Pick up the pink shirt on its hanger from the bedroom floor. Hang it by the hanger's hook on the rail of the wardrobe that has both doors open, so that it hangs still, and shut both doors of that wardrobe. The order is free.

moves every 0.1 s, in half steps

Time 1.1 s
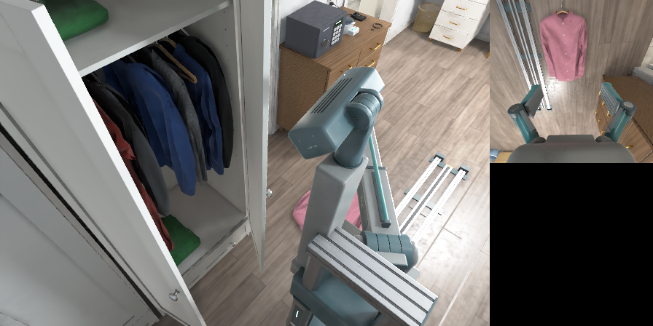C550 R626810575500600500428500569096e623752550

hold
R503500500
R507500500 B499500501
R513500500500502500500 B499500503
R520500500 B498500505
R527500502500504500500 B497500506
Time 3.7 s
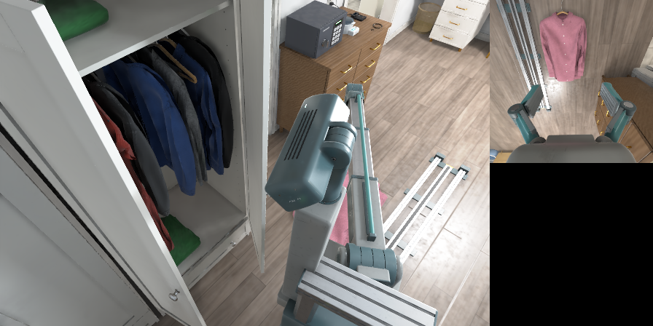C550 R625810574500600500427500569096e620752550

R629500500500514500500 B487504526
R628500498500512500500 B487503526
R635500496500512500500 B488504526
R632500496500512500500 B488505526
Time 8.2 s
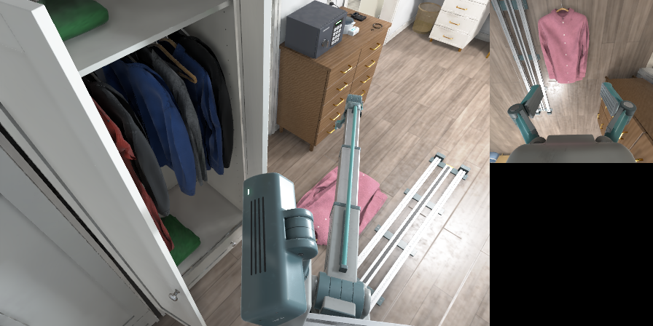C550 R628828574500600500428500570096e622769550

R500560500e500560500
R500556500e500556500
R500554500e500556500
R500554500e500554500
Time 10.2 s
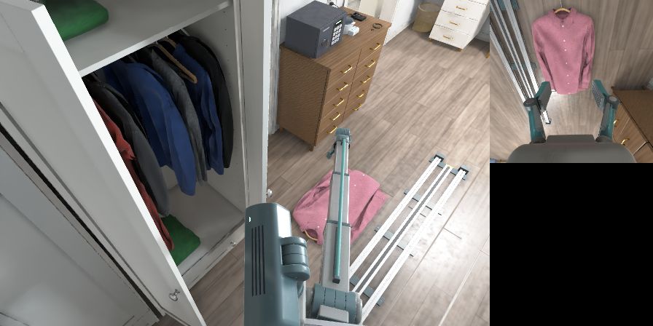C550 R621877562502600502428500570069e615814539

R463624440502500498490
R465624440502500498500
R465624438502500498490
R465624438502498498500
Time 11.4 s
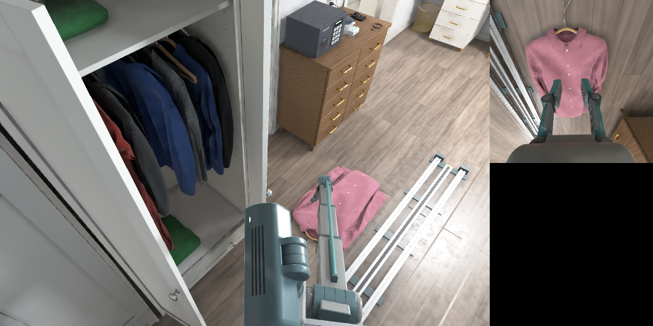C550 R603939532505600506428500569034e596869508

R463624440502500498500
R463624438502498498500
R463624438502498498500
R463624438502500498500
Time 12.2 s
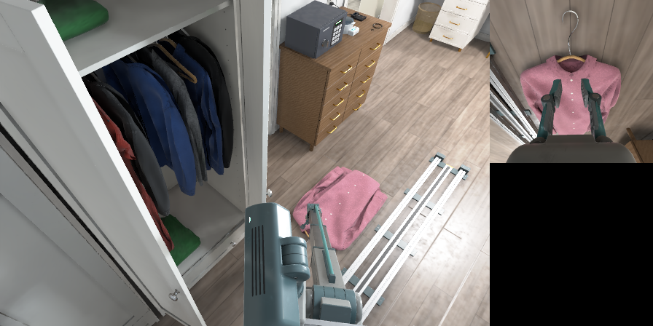C550 R591981512508599508427500568034e584907489

R476588456
R482564470502500500500
R488542480
R492524488
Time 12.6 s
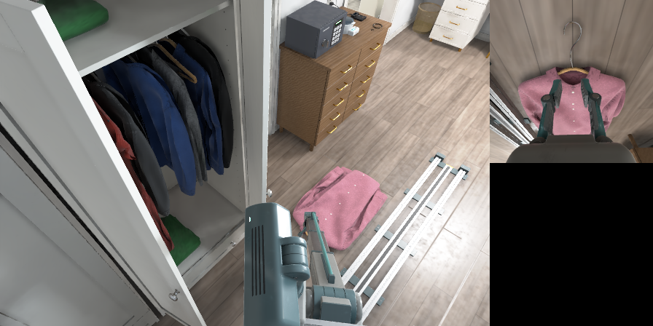C550 R588991506508599509427500568034e581918483

R496512494
R498506496
hold
hold
hold
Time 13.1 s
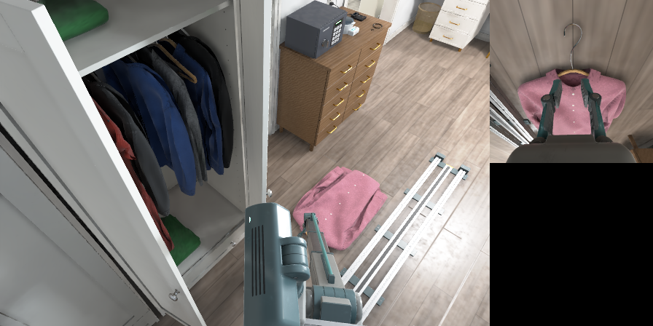C550 R587993506508599509427500568034e580919482

R500532502
R502564506
R502602510
R504618514
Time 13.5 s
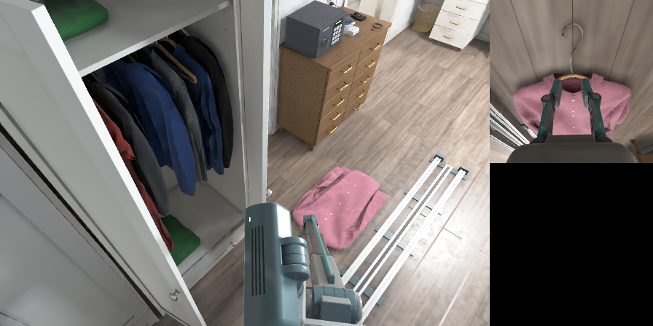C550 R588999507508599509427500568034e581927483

R504614512500502500500
R502598508
R502568506
R500546504
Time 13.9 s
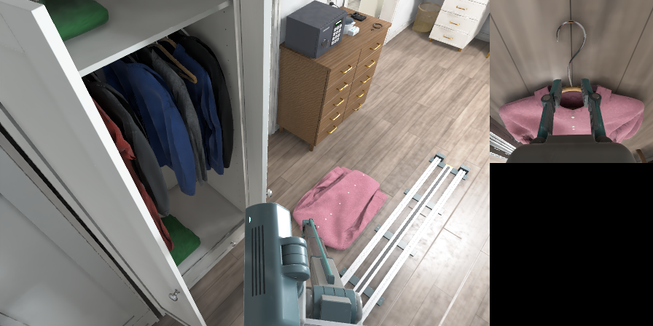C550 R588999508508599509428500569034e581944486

R500526502
R500514502
hold
hold
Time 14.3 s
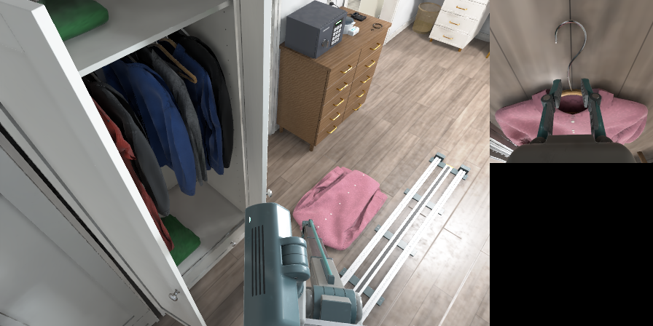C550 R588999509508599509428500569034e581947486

hold
R500512502
R502528502500500498500
R502544502
R502550502
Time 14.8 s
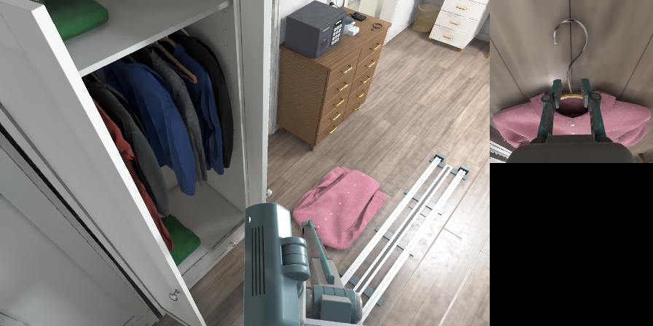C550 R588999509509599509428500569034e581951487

R500548502500502500500
R500540502
R500524500
hold
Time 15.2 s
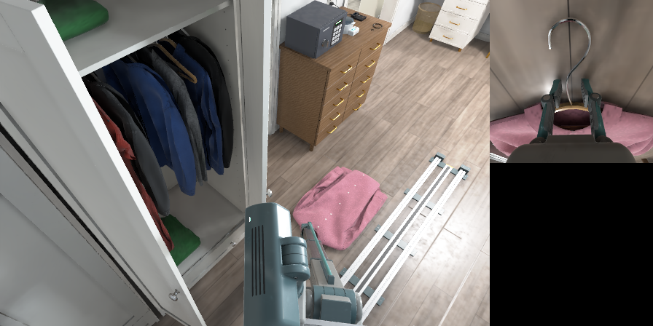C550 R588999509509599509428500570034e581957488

hold
R500502500500500500466
hold
hold
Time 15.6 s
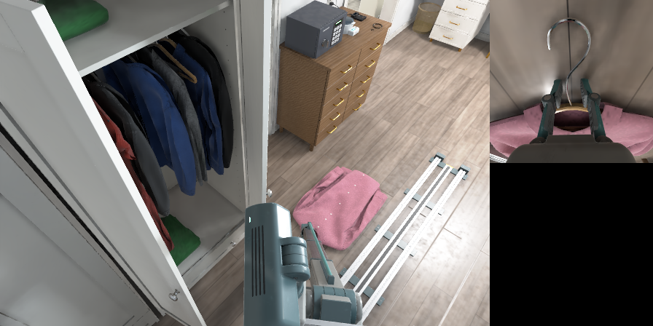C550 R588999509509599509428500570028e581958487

hold
R502502500
hold
hold
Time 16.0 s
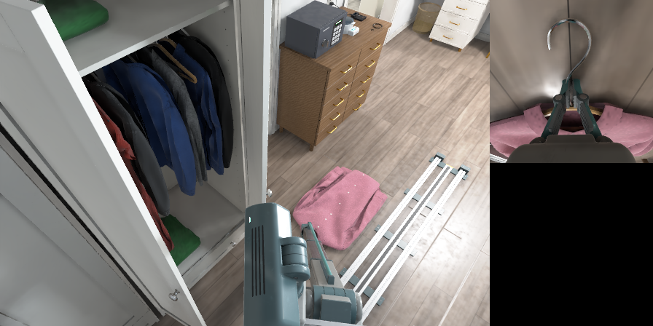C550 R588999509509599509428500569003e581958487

hold
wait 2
R504482506500500510500
R510462510498500520500
R514436516498502532500
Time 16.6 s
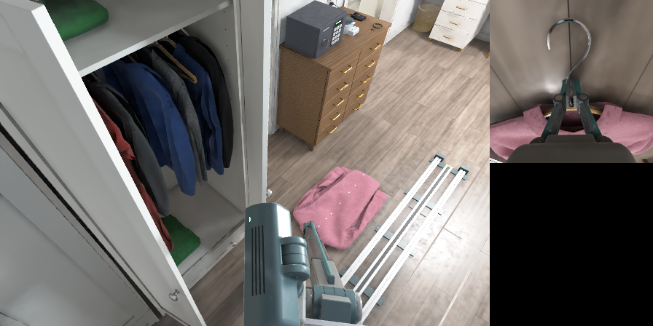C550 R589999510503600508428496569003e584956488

R518420518498504538500
R518408520500506544500
R520402522498508546500
R518398522499510548500
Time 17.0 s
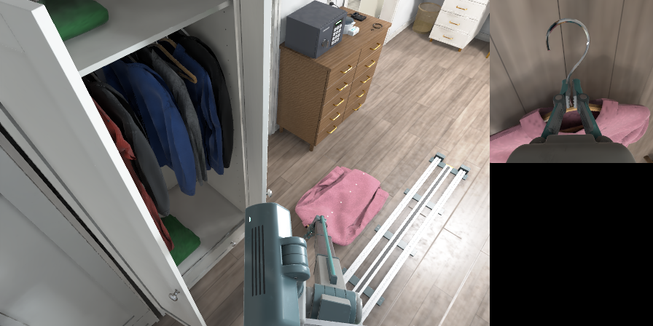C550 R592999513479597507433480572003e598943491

R518396522497514548500
R518394520495516548500
R516394520494518546500
R516394520492520546500
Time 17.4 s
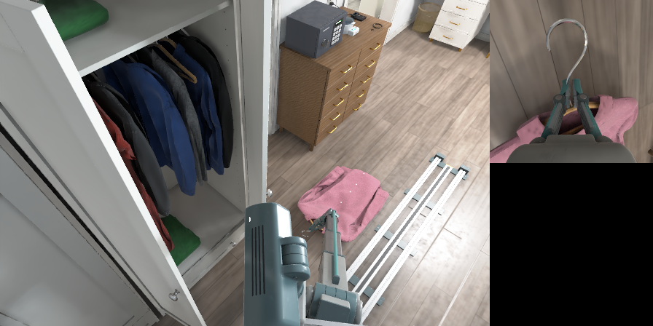C550 R595997516454588507447466578003e614932494

R516392518492522544500
R516388520490522544500
R516388518490524544500
R516384520490524542500
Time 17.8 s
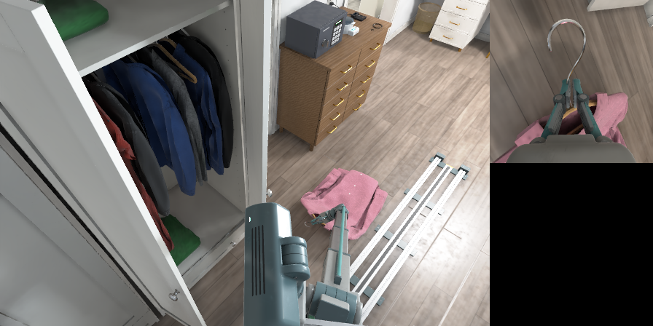C550 R598979520434575510467460585003e626922496

R518384520490526542500
R518382522490526540500
R520380524488528540500
R518380524488530538500
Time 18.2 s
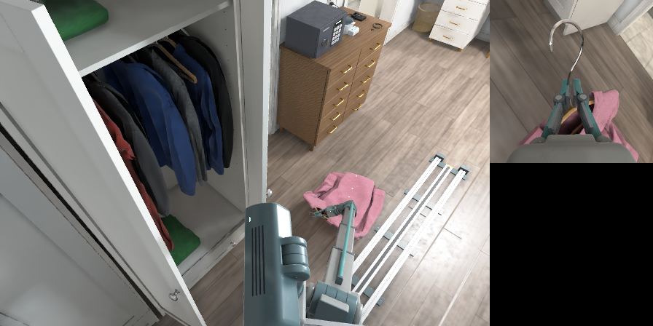C550 R601959523420558517490460591003e636913495

R520378524488532538500
R520376524490534536500
R520374524490534534500
R520368526490536532500
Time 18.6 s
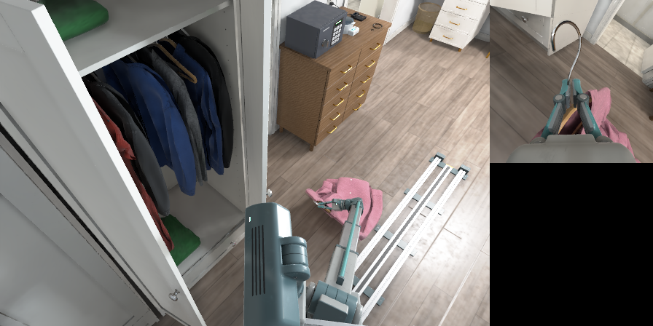C550 R604938527414543529515466593003e643902493

R522364526490538530500
R520362526490540528500
R520360524492542526500
R520360524494542524500
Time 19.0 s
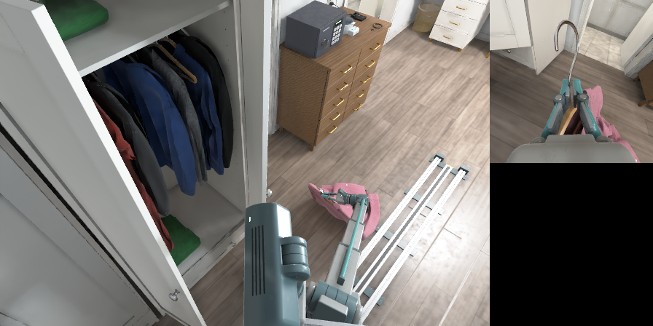C550 R608915532417531546540475588004e645887487

R520360522494544522500
R520360520494544522500
R518360516494542522500
R514364512496534520500
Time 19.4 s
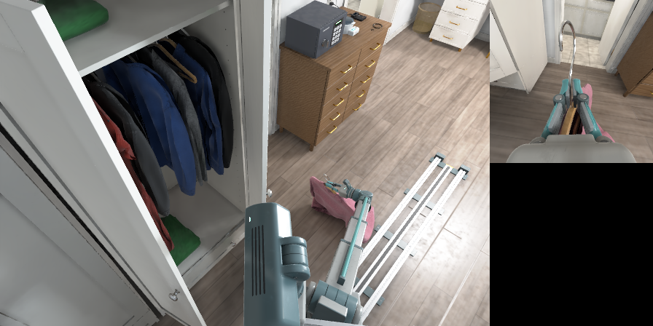C550 R611895535426524562560483578003e642870480

R510368506496526518500
R506366502498516516500
R502362496500510516500
R500358492500506516500
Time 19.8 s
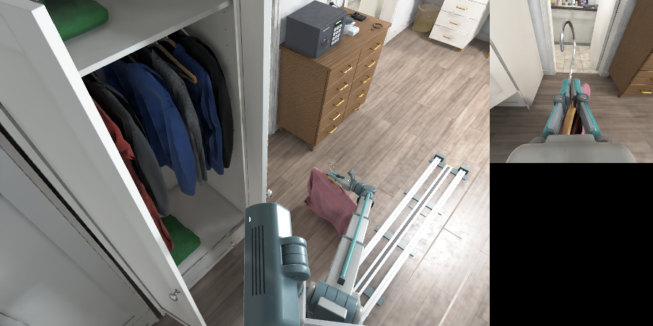C550 R612869535431517571570492570003e640852475

R498356488502504516500
R496356486502502514500
R496356484502502512500
R494356480502500512500
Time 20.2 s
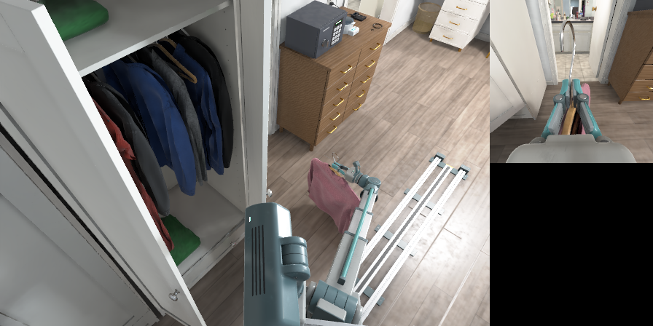C550 R611845533431512572572497569003e639834472

R494358476502500512500
R494358470504500510500
R496360466504500508500
R496362460
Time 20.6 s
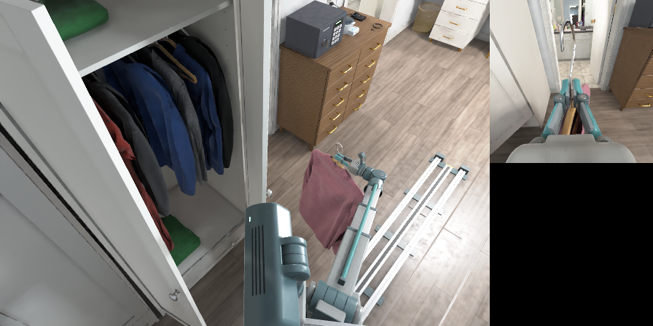C550 R611822528431507572572500569003e638816467

R496364456
R495366448502498502500
R497370440
R501376430502498502500
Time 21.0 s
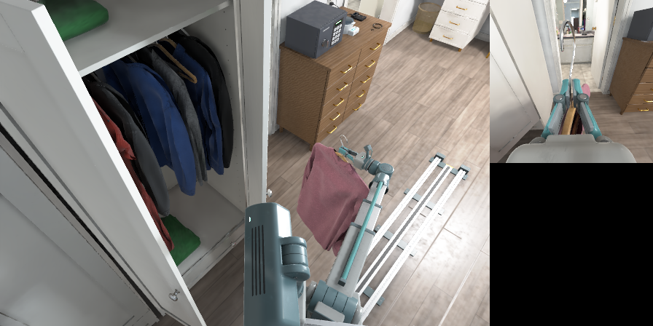C550 R610800519430506571572500570003e637797459

R503382422
R507386414502498500500
R509392408
R513396402500496500500
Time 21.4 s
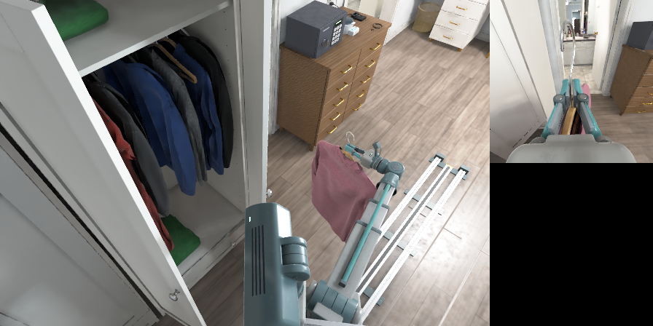C550 R611781505430506571571500570003e637780446

R513402398
R515406394
R515410392502498502500
R517414388502496502500
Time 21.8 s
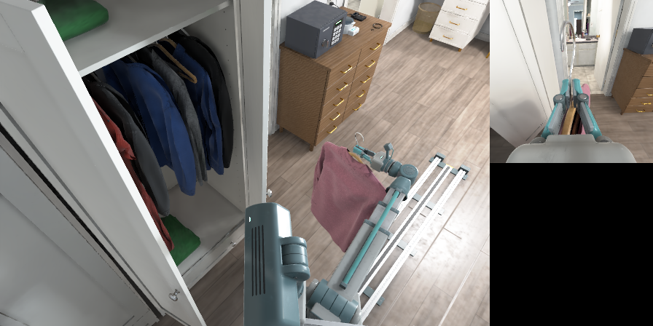C550 R614765487429506570570500571003e639767430

R517416386
R519420384
R517422382
R519424382
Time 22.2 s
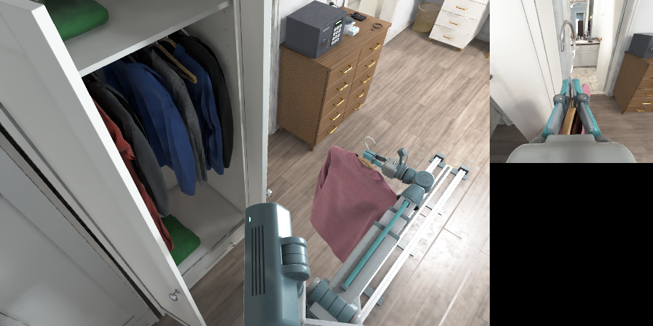C550 R617752467428506569569500572003e641756413

R517424382
R517426380
R515426380
R513428378502500500500
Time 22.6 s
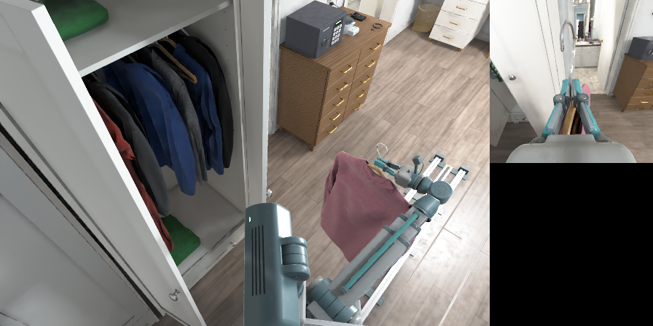C550 R620740447428506569569500572003e642746396

R511428378500502500500
R507426378
R501426380
R491424382
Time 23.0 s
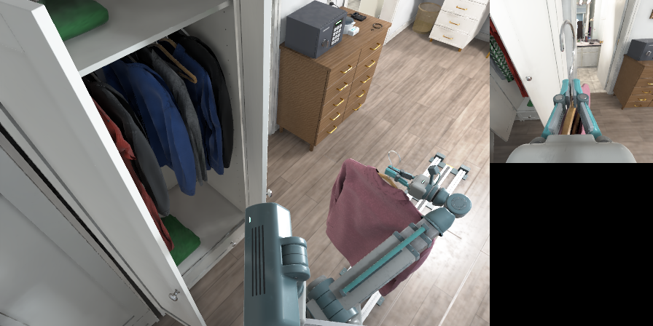C550 R620728427429506570570501571003e642737378

R481424388
R471432406
R469444428
R476464458
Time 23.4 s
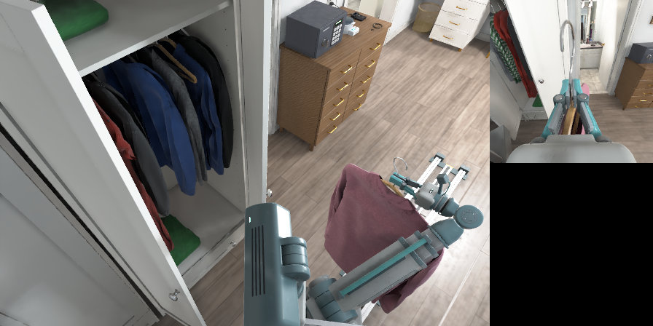C550 R616717411429506570570500571003e638729364

hold
R496492494500498500500
hold
hold
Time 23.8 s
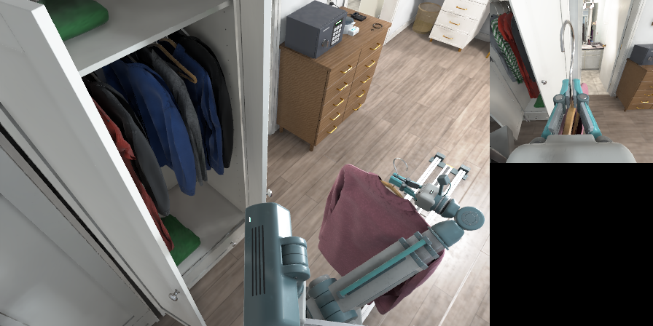C550 R615716410428505569569500572003e637727362

hold
B498502500
B490508500
B478516500
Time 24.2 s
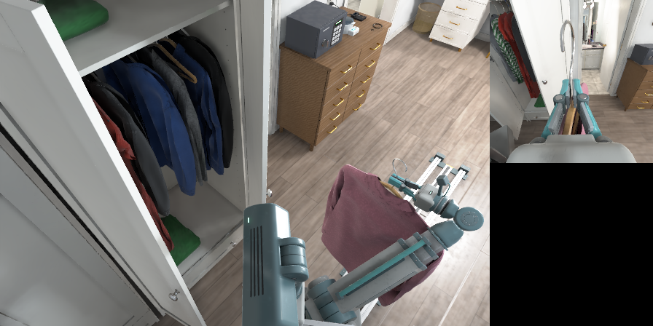C550 R613716408428505569569500572003e636727361

B466525500
B458532499
B452537499
B448539499
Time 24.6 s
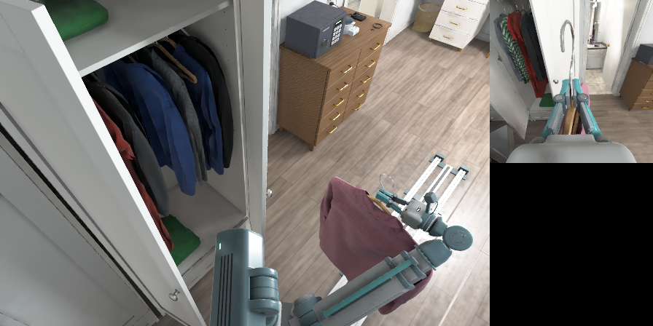C550 R598716392428505570570500572003e622727347

B448539500
B452536500
B458531500
B466525499
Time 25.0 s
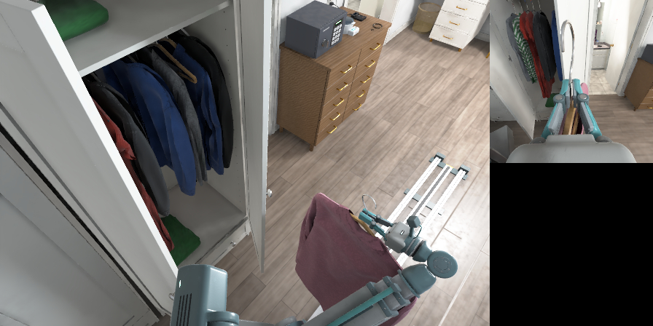C550 R581716374428505570570500572003e604727329

B476518499
B488509500
hold
hold
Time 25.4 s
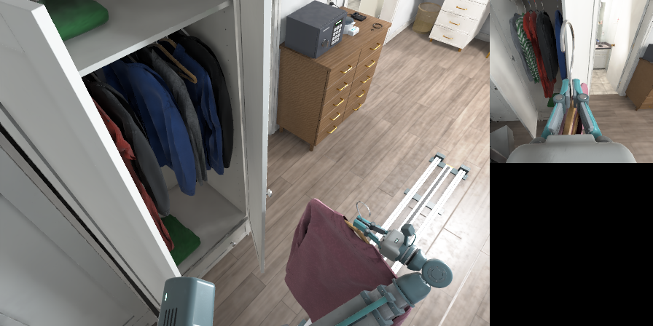C550 R577716370429505570570500572003e598727323

hold
hold
hold
hold
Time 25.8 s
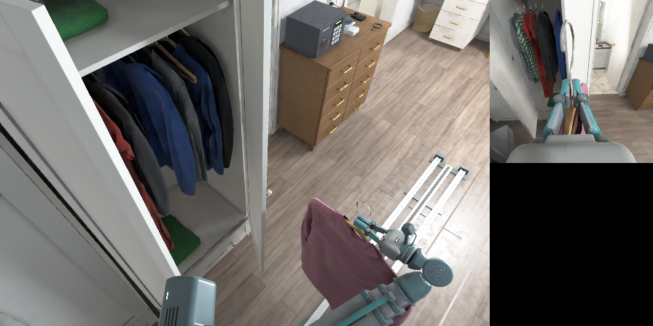C550 R577716371428505570570500572003e599727323

R490494498502496502500
R478488496502492504500
R466482494504488506500
R458480493504488506500
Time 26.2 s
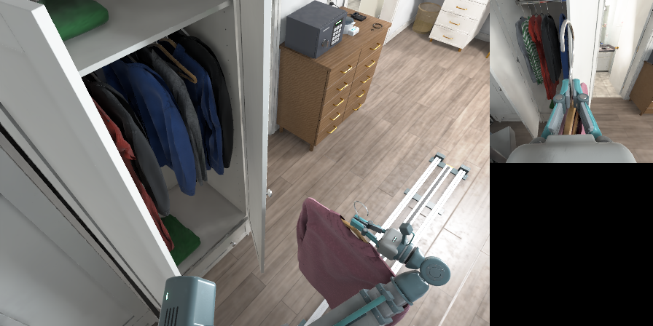C550 R573714370425502566566500575003e598727324

R456480491504486506500
R454480491504486506500
R456480491502484504500
R456480493502484504500
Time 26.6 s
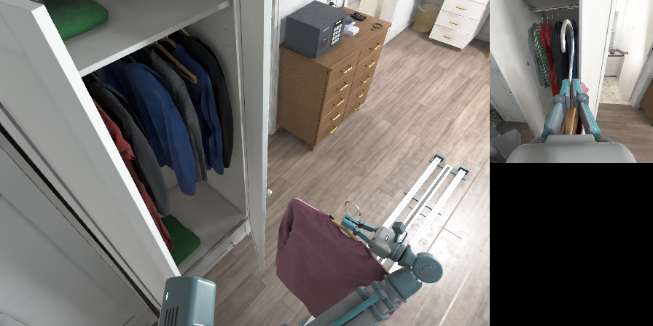C550 R566711368420498560560500580003e594727325

R456480493502484504500
R456482493502486504500
R454482493500486502500
R454484495500486502500
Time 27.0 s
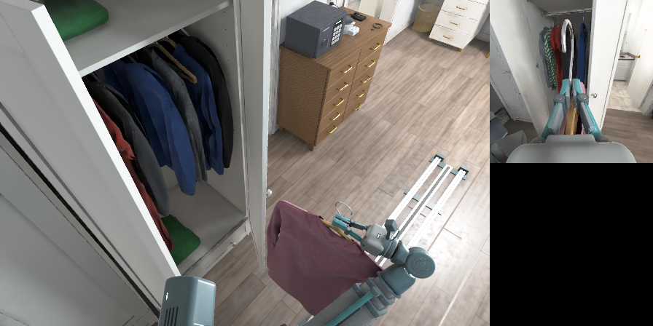C550 R558708367415496553553500585003e590726328

R450484497500484500500
R446484501500484500500
R440482507498486500500
R432480513498488500500
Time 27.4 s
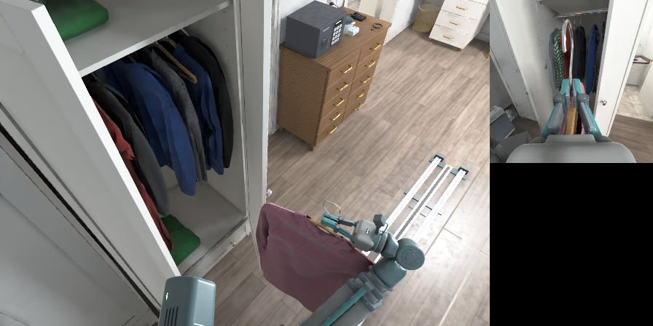C550 R549705368410494543543499590003e585725332

R418478525496488498500
R402476537496490498500
R389476552496492498500
R381478562496494498500
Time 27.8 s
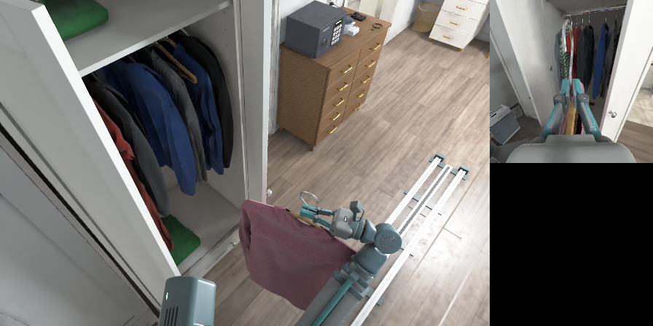C550 R533702374407496537537500593003e575722339

R379480568
R379484570
R377488570500502500500
R377490570500506500500
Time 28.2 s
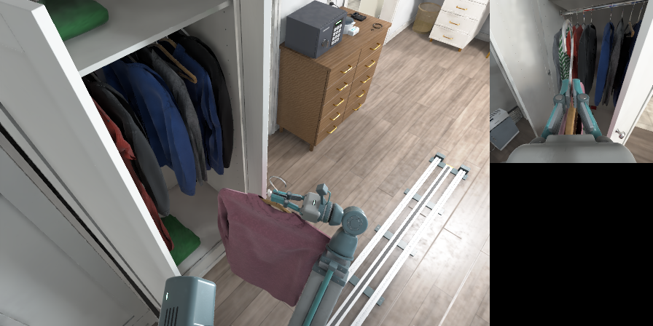C550 R512699386407496536536500593003e559719349

R375490568500508500500
R375488568500510500500
R375484566500512502500
R377478566500512502500
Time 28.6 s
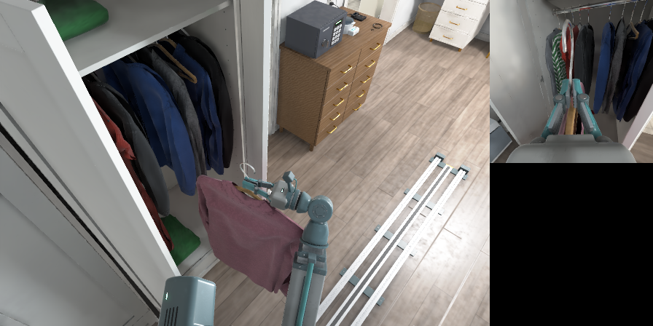C550 R491697397409496540540501592003e541718356

R377472564500514500500
R379464564500514500500
R383456566500512500500
R387450570500510500500
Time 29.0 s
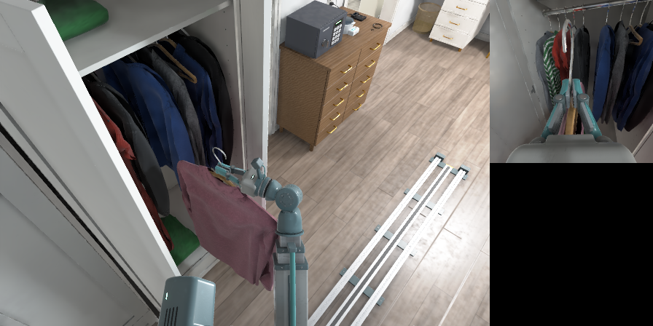C550 R471692408412496546546501589003e524713363

R393446577
R397442581
R401440587500504500500
R405440589
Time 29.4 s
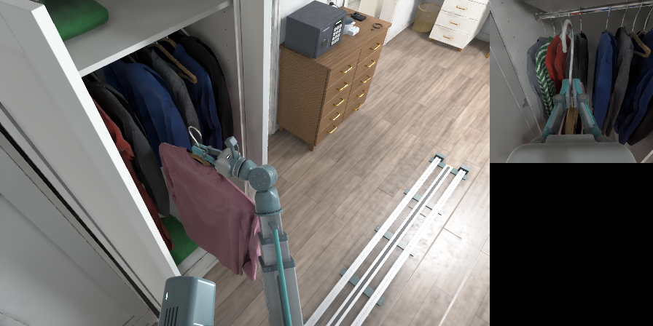C550 R453682421413496548548501587003e508703374

R405440591
R407440593
R407440593
R407440593
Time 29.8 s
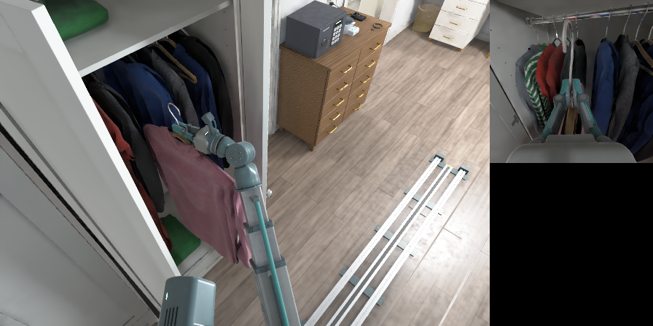C550 R438673436413496549549501587003e494693389

R407442593502500500500
R407444593
R405452595
R403456595
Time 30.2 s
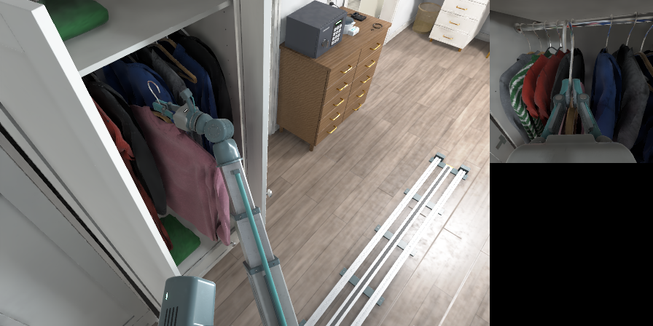C550 R422664452413496549549500587003e480683405

R403460595
R403464595
R403462595
R405458591
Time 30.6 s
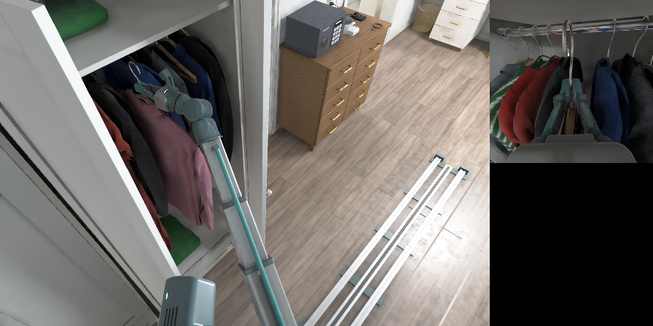C550 R405658469413496549549500587003e465676421

R417458581
R433462565
R455470545
R470478528
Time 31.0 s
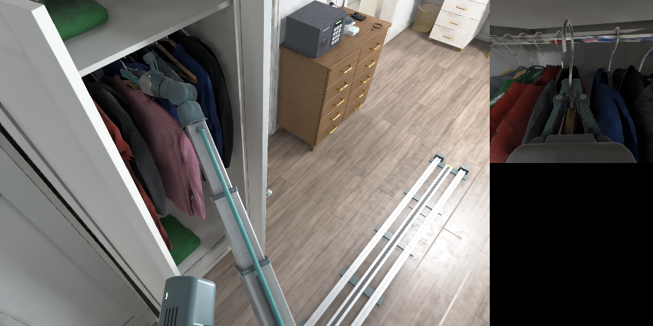C550 R394652479413496549549500587003e453669433

R482488516
R490492508
hold
hold
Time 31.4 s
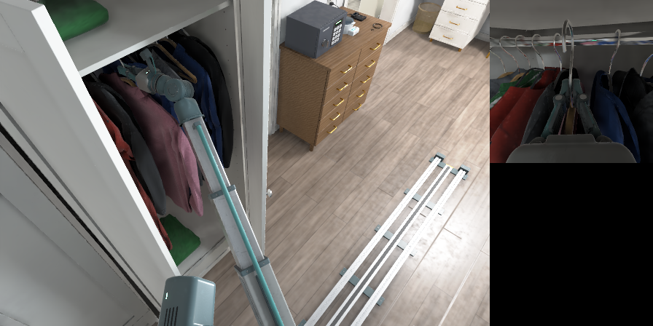C550 R392651481413496549549500587003e451668435

hold
R500498500
hold
hold
